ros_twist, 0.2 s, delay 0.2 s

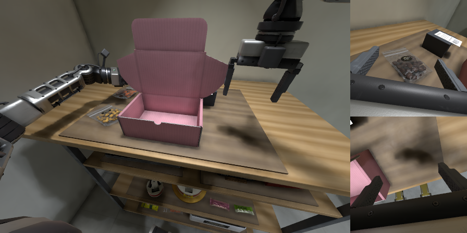R 460 -70 152, 0 0 -100, 0 -100 0, 110. L 589 361 108, 68 -71 -19, -72 -69 0, 110. Base. Camera 122 28 295, 75 25 -61, 32 -95 0

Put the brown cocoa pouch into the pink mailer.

right_twist: {linear: {x: 0.000, y: 0.000, z: 0.000}, angular: {x: 0.00, y: 0.00, z: 0.00}}
right_gripper: {position: 0.110}
left_twist: {linear: {x: 0.051, y: -0.065, z: -0.007}, angular: {x: 0.68, y: 0.45, z: -0.50}}
left_gripper: {position: 0.110}
cmd_vel: {linear: {x: 0.000, y: 0.000}, angular: {z: 0.00}}
